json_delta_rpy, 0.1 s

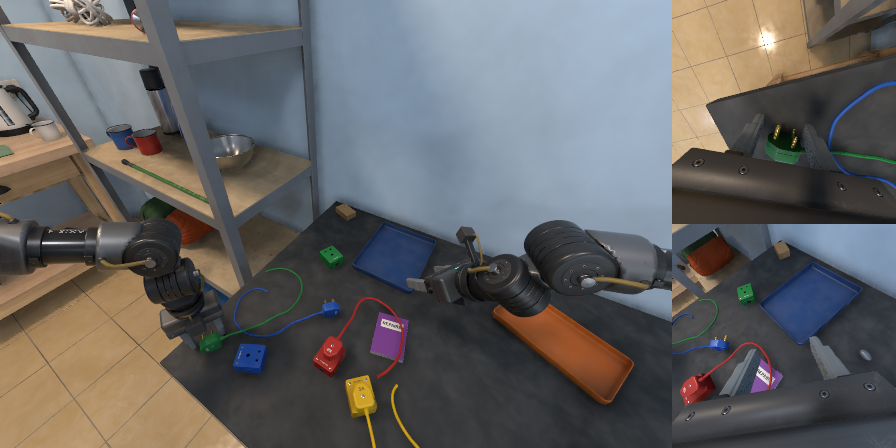R 531 -183 952, 63 35 -70, 48 -88 0, 70. L 442 323 818, 0 0 -100, 55 -84 0, 54. Base. Camera 136 4 1430, 77 3 -64, 4 -100 0

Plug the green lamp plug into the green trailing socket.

{"right": {"position": {"x": 0.3, "y": 0.2, "z": -0.1}}}
